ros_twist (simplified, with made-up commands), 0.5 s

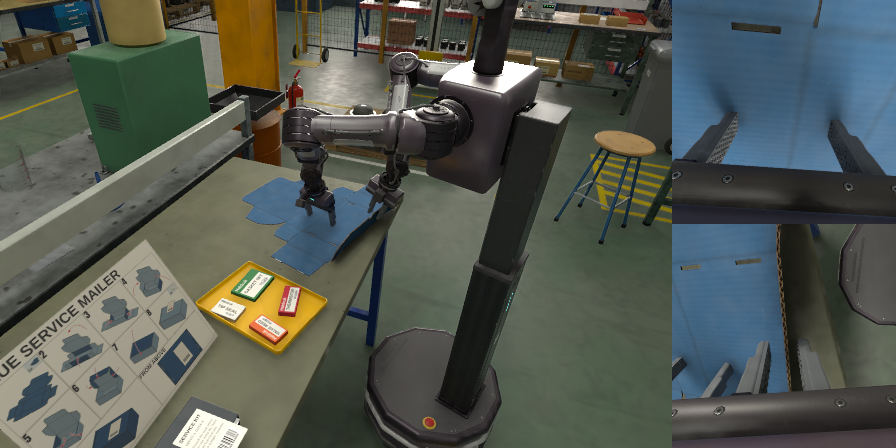R 306 44 927, 29 1 -96, -96 -3 -29, 26. L 474 121 877, 1 -24 -97, 100 2 0, 90. Base. Camera -308 1118 1742, 48 -66 -58, -80 -60 3

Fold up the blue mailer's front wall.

right_twist: {linear: {x: 0.002, y: -0.001, z: -0.009}, angular: {x: 0.01, y: -0.01, z: 0.00}}
right_gripper: {position: 0.000}
left_twist: {linear: {x: 0.000, y: 0.000, z: 0.000}, angular: {x: 0.00, y: 0.00, z: 0.00}}
left_gripper: {position: 0.090}
cmd_vel: {linear: {x: 0.000, y: 0.000}, angular: {z: 0.000}}
